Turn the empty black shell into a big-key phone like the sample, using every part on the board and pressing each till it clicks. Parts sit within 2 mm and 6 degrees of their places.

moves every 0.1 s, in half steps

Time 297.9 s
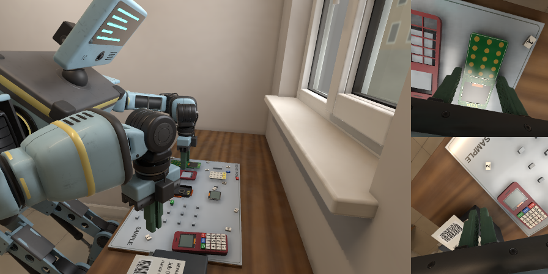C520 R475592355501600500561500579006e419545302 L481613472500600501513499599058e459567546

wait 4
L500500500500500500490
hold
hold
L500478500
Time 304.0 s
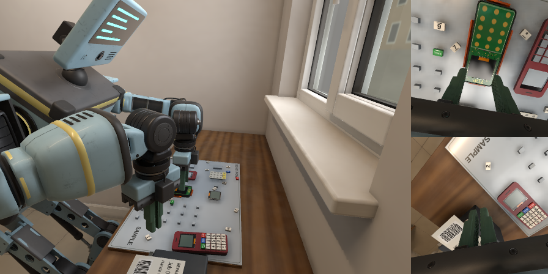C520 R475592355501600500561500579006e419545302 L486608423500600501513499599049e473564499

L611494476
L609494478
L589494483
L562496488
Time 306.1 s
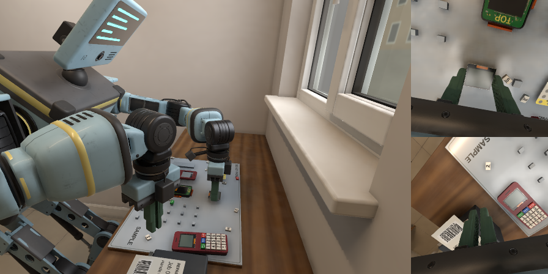C520 R475592355501600500561500579006e419545302 L510613418501600501513499599043e472563486

hold
L500500500500500500492
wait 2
L500480500
L496462502
L474462505
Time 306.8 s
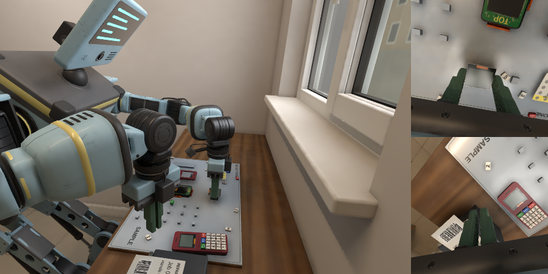C520 R475592355501600500561500579006e419545302 L509609418501600501513499599043e472561486

L448476512e507492538
L413488519e506502554
L391496522e504510556
L399498520
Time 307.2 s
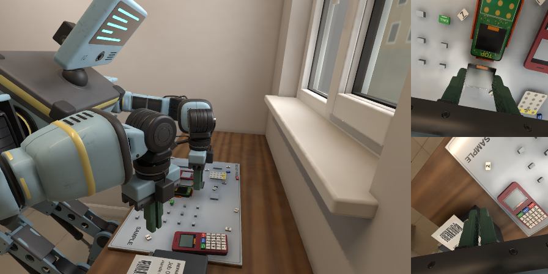C520 R475592355501600500561500579006e419546302 L493606421502600500513500599043e474561496

L423500517
L456500510
L484502503
L496500500
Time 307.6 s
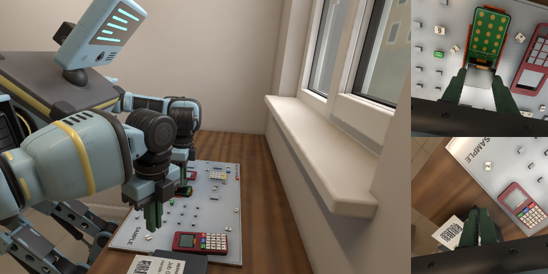C520 R475591355501600500561500579006e419546302 L482606424501600500513500599043e474563500

hold
L500500500
L500514500
L500530500
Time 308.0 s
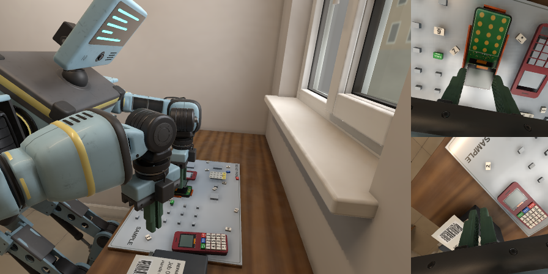C520 R475591355501600500561500579006e419546302 L482608424501600501513499599043e473563500

L500534500
L500526500
L502514500
L500508500500500500515
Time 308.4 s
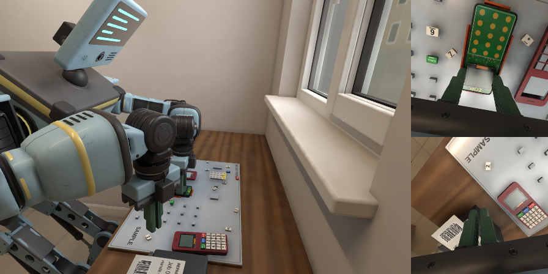C520 R475592355501600500561500579006e419546302 L482612424501600500513500599044e473566500

L500502500500500500508
hold
L500496500
L500492500
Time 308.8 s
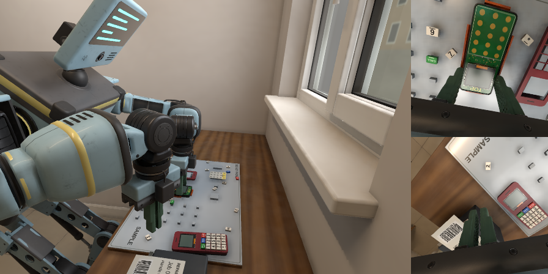C520 R475592355501600500561500579006e419546302 L482612424501600500513500599051e473566500

L500492500
hold
hold
L500500500500500500463
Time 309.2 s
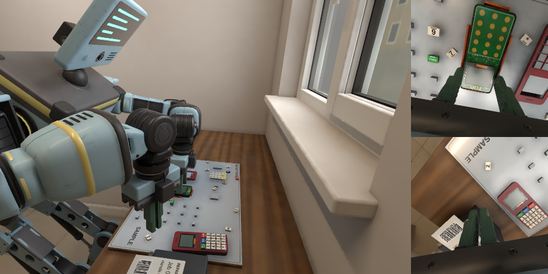C520 R475592355501600500561500579006e419546302 L482611424501600500513500599050e473566500

hold
hold
hold
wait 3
L500502500
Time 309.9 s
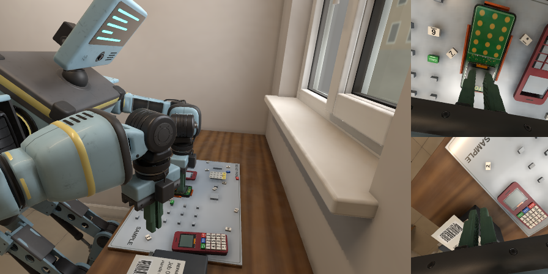C520 R475592355501600500561500579006e419546302 L482611424501600500513500599014e473566500

L500506500
L500508500
L500508500
hold
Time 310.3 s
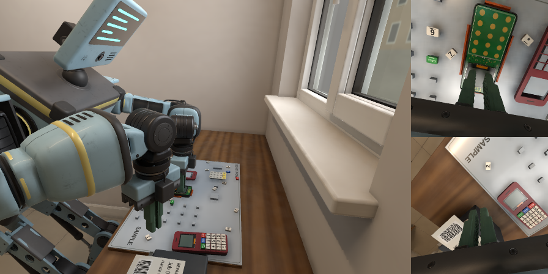C520 R475591355501600500561500579006e419546302 L482612424501600500513500599014e473566500

hold
L500492500
L504478502
L519474517
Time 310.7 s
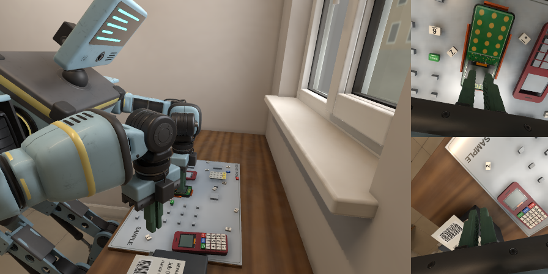C520 R475592355501600500561500579006e419546302 L482609424501600500513499599014e473565500

L541482536500500500540
L570490561500500500540
L591494579500500500534e496486558
L603496588e494484556
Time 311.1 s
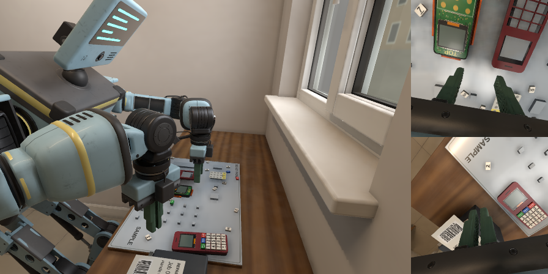C520 R475591355501600500561500579006e419546302 L498607438500600500513500599056e473563509

L599496586e494486544
L578498567
L554498548
L529498525
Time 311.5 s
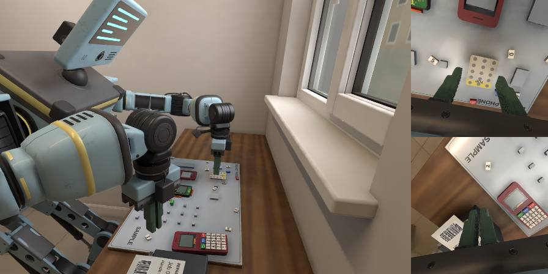C520 R475592355501600500561500579006e419545302 L513607450500600500513500599056e472561516

hold
hold
hold
hold
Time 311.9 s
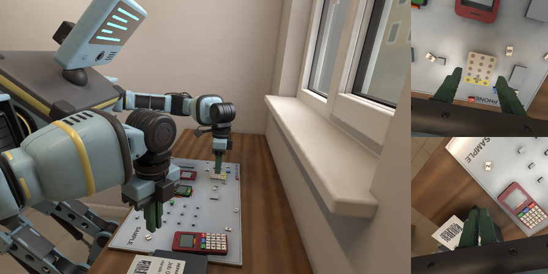C520 R475592355501600500561500579006e419545302 L514606452501600501513499599056e472561516

L500516498498498500500
L500532498
L500534500500500500500
L500524502
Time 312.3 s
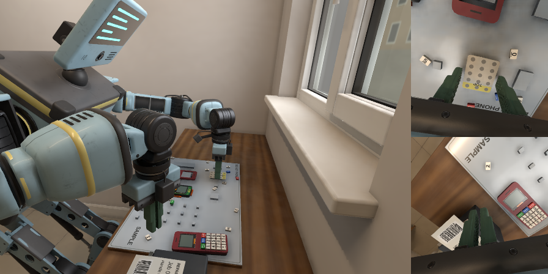C520 R475592355501600500561500579006e419545302 L514611451501600500512500599056e472564516

L500514500
hold
L500502500
L500500500500500500489
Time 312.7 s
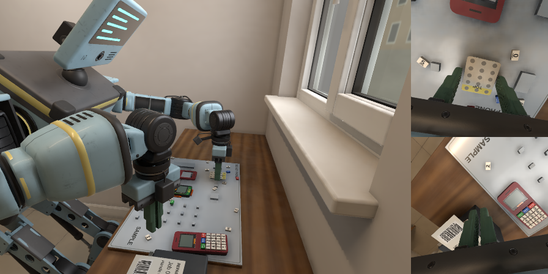C520 R475592355501600500561500579006e419545302 L514613451501600500513500599056e471565516

hold
hold
hold
L500500500500500500493
L500500500500500500504
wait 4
L500480500
L496462498
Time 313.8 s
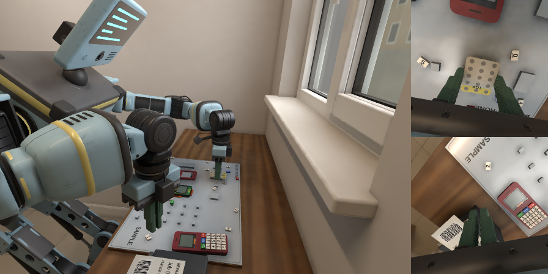C520 R475592355501600500561500579006e419545302 L514613451500600500513500599050e472564516

L478460489
L453476476e502486502
L423488459
L400496444
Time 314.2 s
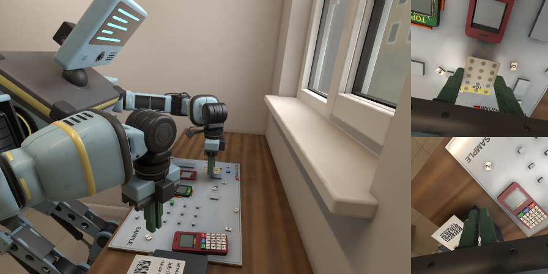C520 R475592355500600500561500579006e419546302 L504606446501600500512500599050e472561516

L388498438
L386500438
L386500438e506504458
L390500440
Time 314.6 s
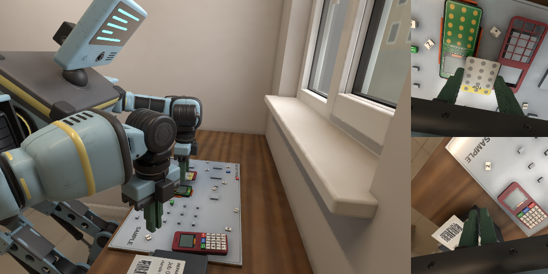C520 R475592355501600500561500579006e419546302 L480606433501600500512500599050e473563510

L412500453
L437500466e501496464
L469500483e501490480
Le500492494
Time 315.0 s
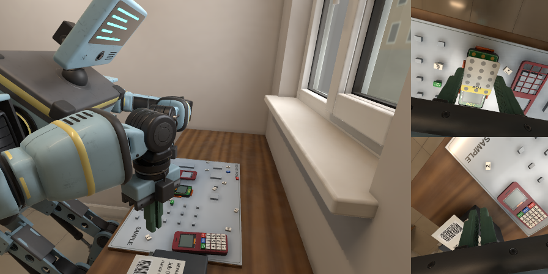C520 R475591355501600500561500579006e419545302 L466606426501600500513500599050e473563502

hold
hold
L502516500
L502532502
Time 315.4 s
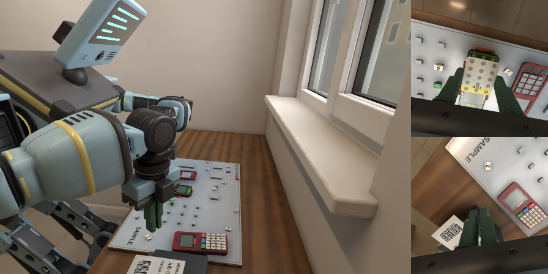C520 R475592355501600500561500579006e419545302 L466607426500600500512500599050e473563502

L502532502
L500522500
L500512500
L500506500500500500515
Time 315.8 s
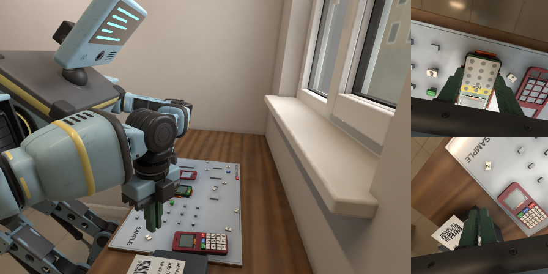C520 R475592355501600500561500579006e419545302 L466612426500600500513500599050e473566503

L500502500500500500508
hold
hold
hold
L500496500
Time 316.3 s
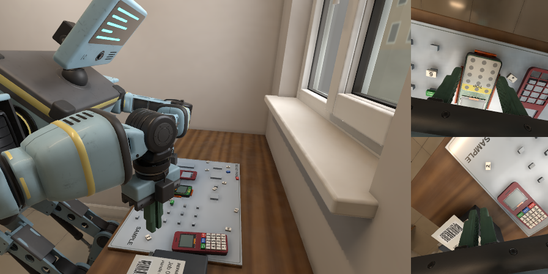C520 R475592355501600500561500579006e419545302 L466612426500600500513500599058e473566503

L500492500
hold
hold
hold
L500500500500500500462
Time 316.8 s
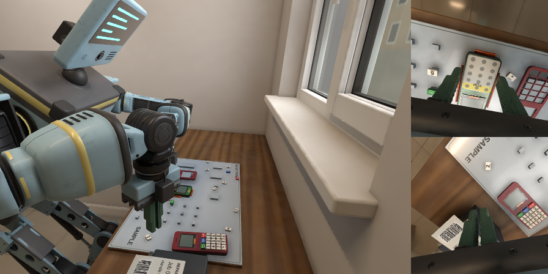C520 R475592355501600500561500579006e419545302 L466611426500600500513500599058e473566503

hold
hold
hold
hold
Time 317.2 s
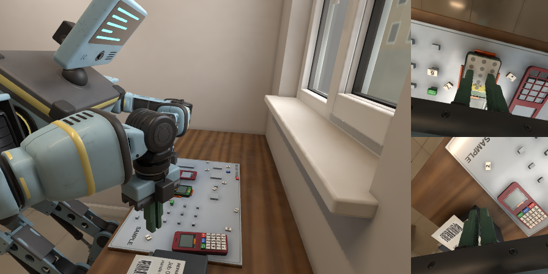C520 R475592355501600500561500579006e419545302 L466611426500600500513500599020e473566503

hold
L500502500
L500506500
L500508500
L500508500
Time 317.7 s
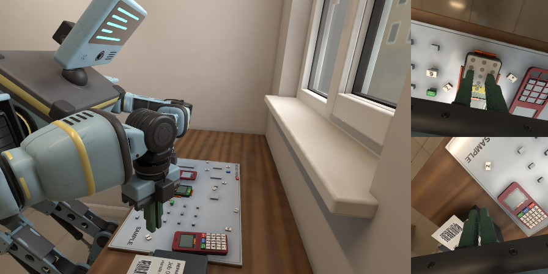C520 R475592355501600500561500579006e419545302 L466612426500600500513500599020e473566503

L500506500
hold
hold
L500490500
L502478504
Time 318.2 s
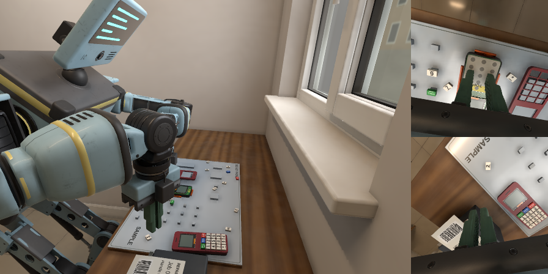C520 R475592355501600500561500579006e419545302 L466611426500600500513500599020e473566503

L509474522
L520478547500500500540
L537484579500500500540e493484580
L546488600500500500539
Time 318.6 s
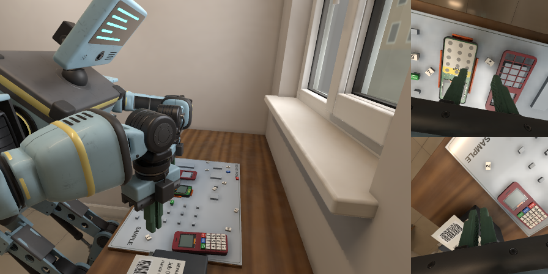C520 R475592355501600500561500579006e419545302 L472607438500600500513500599047e472563513

L541492588
L528494563
L515498533
hold
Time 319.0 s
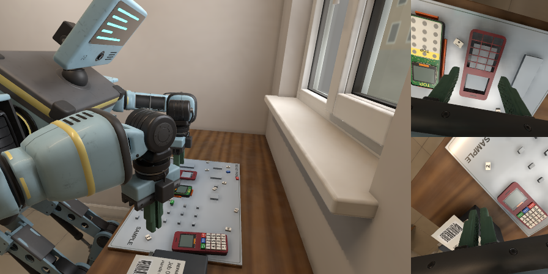C520 R475591355501600500561500579006e419545302 L477606450500600500513500599064e469562526

hold
hold
hold
L500516500
L498532500
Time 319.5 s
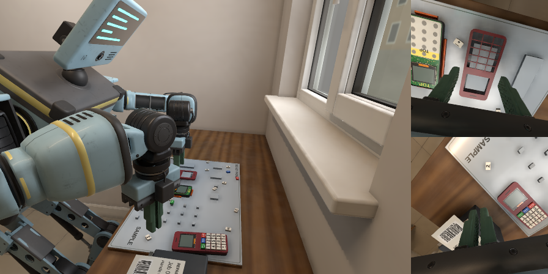C520 R475591355501600500561500579006e419545302 L477607450500600500513500599064e469563526

L498532500502500500500
L500522500
L500512500
L500506500
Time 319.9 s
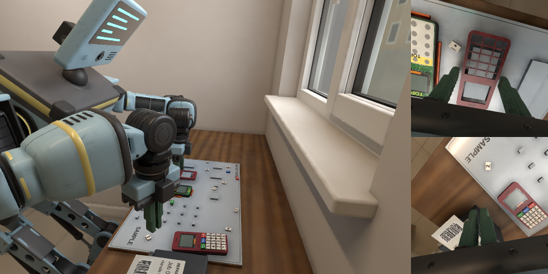C520 R475592355501600500561500579006e419545302 L477612450500600501513499599064e469566526

hold
hold
L500500500500500500483
hold
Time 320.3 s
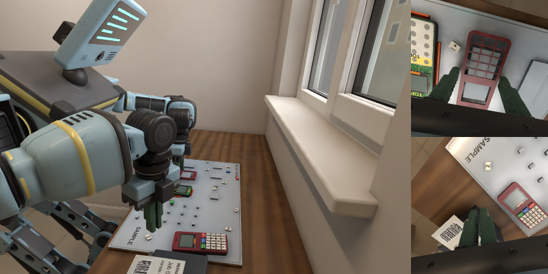C520 R475592355501600500561500579006e419545302 L477613450500600501513499599059e469566526

hold
hold
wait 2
L500482500
L500464496
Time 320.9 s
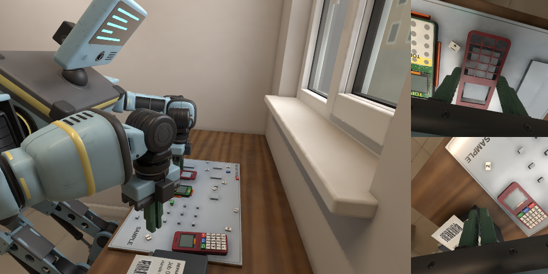C520 R475592355501600500561500579006e419545302 L477611450500600501512499599058e469565526

L497464476
L494478452e516482455
L491490420
L488496397
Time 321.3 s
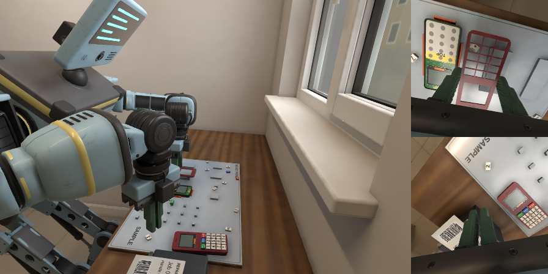C520 R475592355501600500561500579006e419545302 L476606443500600501512499599058e472562516

L487498407498502500500
L492498436
L495500466
hold
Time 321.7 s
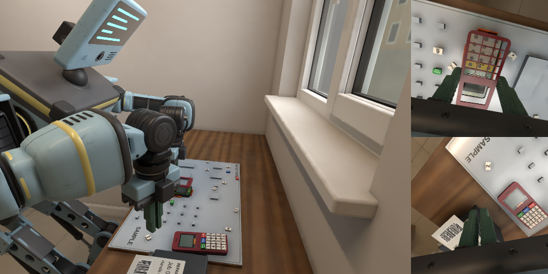C520 R475592355501600500561500579006e419545302 L474606425500600500513500599058e473562502

hold
hold
L502516502
L502532502502498500500
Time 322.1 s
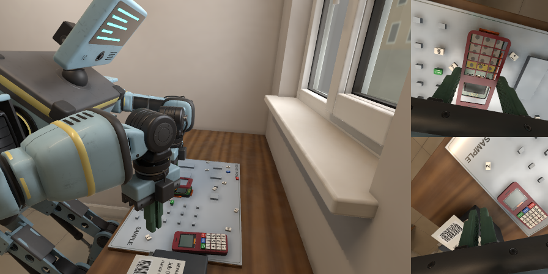C520 R475591355501600500561500579006e419545302 L474607425501600500513500599058e473563502

L502532502
L500524500500500500500
L500512500
L500506500500500500514
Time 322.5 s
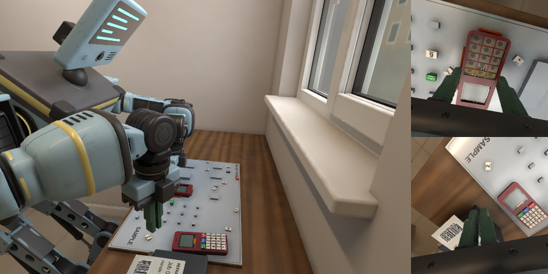C520 R475592355501600500561500579006e419545302 L474612425500600501513499599058e473566502

L500502500500500500508
hold
hold
hold
L500494500
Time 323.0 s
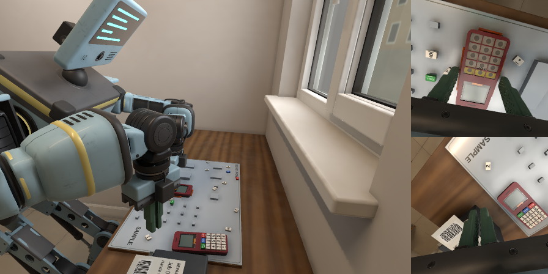C520 R475592355501600500561500579006e419545302 L474612425500600501513499599066e473566502

L500490500
L500492500
hold
hold
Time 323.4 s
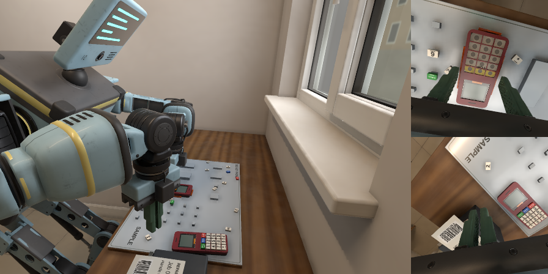C520 R475592355501600500561500579006e419545302 L474611425500600501513499599066e473565502

L500500500500500500460
L500500500500500500460
L500500500500500500461
hold
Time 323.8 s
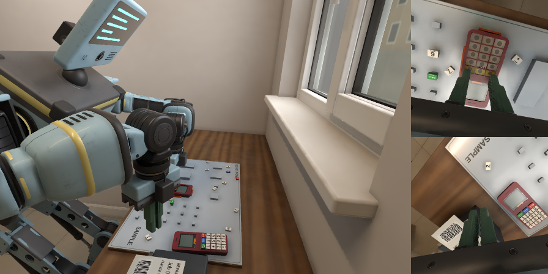C520 R475592355501600500561500579006e419545302 L474611425500600501513499599030e473565502

hold
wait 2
L500504498
L502508498500500498500
L502508500
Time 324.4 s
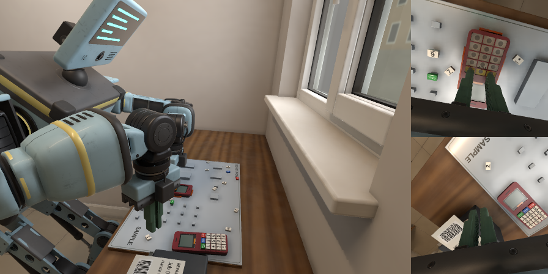C520 R475592355501600500561500579006e419545302 L474611425500600501513499599020e473565502

L500506500
L500506500
hold
hold
L500490500e502488500
